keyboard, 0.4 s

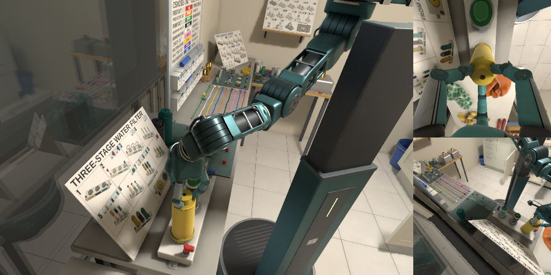R -16 499 448, 0 100 0, 72 0 -70, 40, tips 0 -28 152, 25 14 152, -25 14 152. Base. Camera 697, 5 56 82, 100 -9 0

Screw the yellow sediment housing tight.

> q37 z7 thumb 0 -3 0 index 4 2 0 middle -2 1 1
